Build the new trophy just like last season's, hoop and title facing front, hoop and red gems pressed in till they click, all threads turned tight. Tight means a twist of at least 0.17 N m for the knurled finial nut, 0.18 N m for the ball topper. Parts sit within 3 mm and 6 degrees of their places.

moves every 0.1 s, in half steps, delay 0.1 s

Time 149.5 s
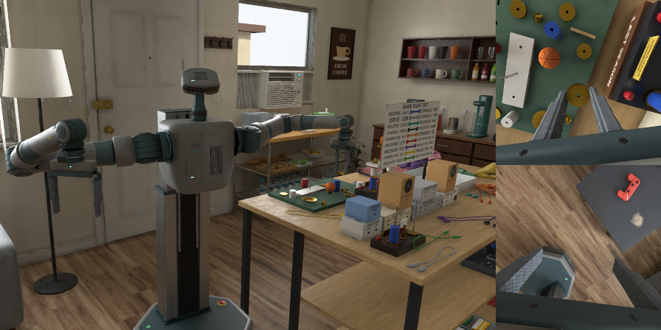C514 R367620562500600499401500512128e304589606 L628635767501600501592500461040e553578807

L477484317e582504452
L483484319498502502500
L491484318
L499484318
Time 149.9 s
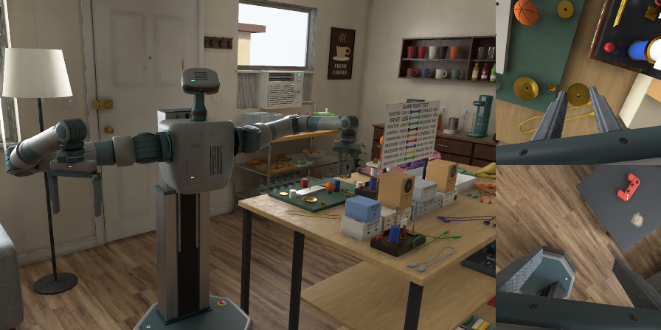C514 R367620562500600500401500512128e304588606 L625633738500600501592500460040e565578800

L505484319e616512395
L513484321
L521484321498502500500
L531484323
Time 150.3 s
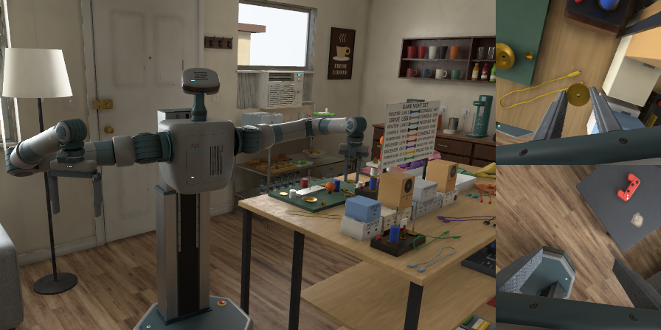C514 R367621562500600500401500512128e304589606 L626631713500600500592500460040e583579784

L537484324
L544484327
L550484329
L553484331e566510328
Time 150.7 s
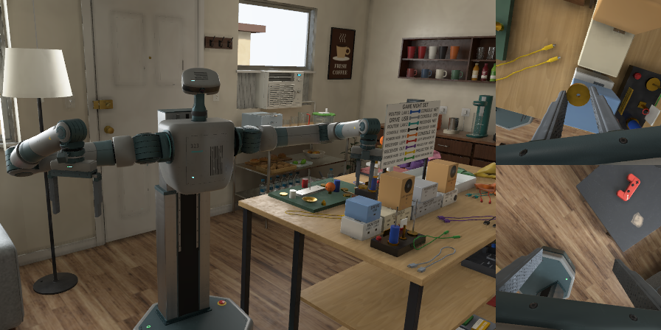C514 R367621562500600500401500512128e304589606 L633628681499600500591501459040e600582760

Re500494500 L556484330498502498500e553504323
L557482332e542498319
L557482334e527492320
L553484345
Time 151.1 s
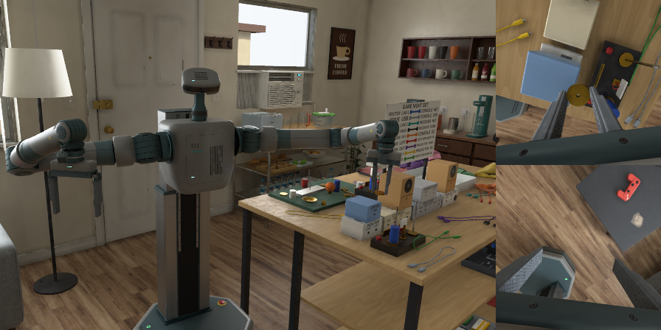C514 R367621562500600500401500512128e304588607 L642626654498600500591501458040e610583732

L547484365
L536488397
L526490432
L516494464
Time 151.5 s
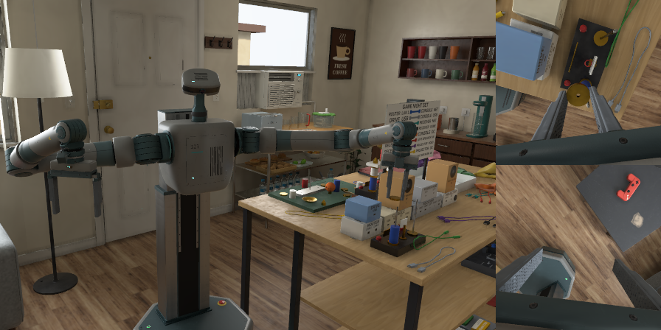C514 R367621562500600500401500512128e304589606 L649624632499600500591501458040e612581707

L509496486
hold
L502498500500502500500
hold
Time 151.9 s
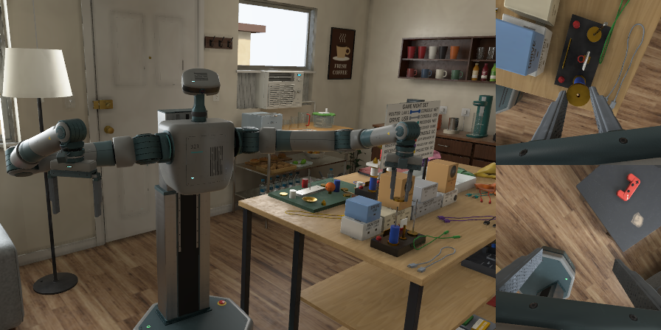C514 R367621562500600500401500512128e304589607 L651624629500600500591500458040e612580701

hold
hold
L494502491
L488508481
